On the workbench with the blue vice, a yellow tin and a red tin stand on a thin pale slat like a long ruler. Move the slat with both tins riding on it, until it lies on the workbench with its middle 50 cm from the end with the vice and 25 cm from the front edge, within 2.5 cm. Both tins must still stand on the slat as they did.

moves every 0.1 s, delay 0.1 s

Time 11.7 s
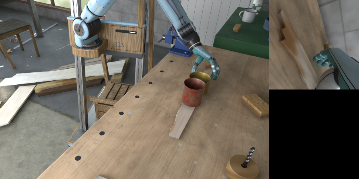C536 R581636463486583446592491461088t513491623i521595626m504594625r488595622l473595607e497523503

Rt510500500
Rt511501500l500501500
Rt511502500
Rt511504500
Rt511505501
R500501501t511506501
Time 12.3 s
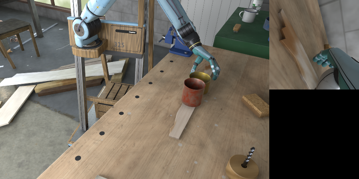C536 R580636463486583447592491462087t514492623i521594626m504594625r488595622l473596607e497523503

R500500501t511507501
R500499501t511508501
R501496501t511508501
R500491501t510508501
R500482503
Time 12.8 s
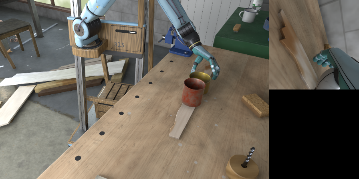C536 R581635463486583447592491462082t517497624i521594626m504594625r488595622l473596607e497523504

R498470506
R495458511t496500500
R492451517t492498500
R490447522t492497500
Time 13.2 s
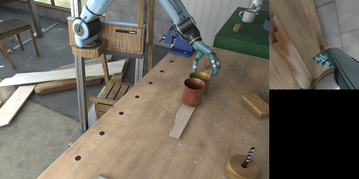C536 R580626465487583446592490461077t522502625i521594626m504594625r488595622l473596607e491517507

R489449525
R489456524t498499500
R491469520
R494482512
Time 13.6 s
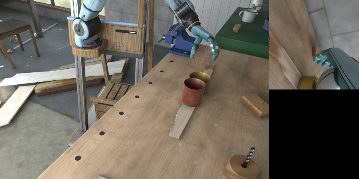C536 R577611473487583446592489462080t516499624i521594626m504594625r488595622l473596607e481510514

hold
hold
hold
hold
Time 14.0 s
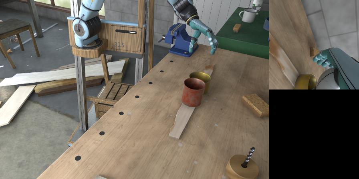C536 R576608474487583446592490461080t515499624i521594626m504594625r488595622l473596607e480509515

hold
hold
hold
hold
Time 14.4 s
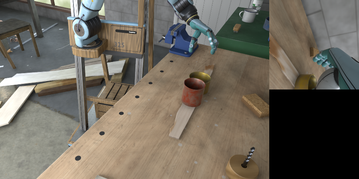C536 R576608475487583446592490461080t515499624i521594626m504594625r488595622l473596607e480509515

hold
hold
hold
hold
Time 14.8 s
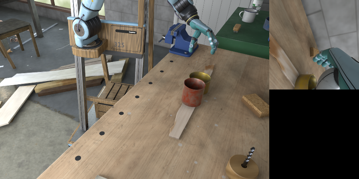C536 R576608474487583446592490461080t515499624i521594626m504594625r488595622l473596607e480509515

done
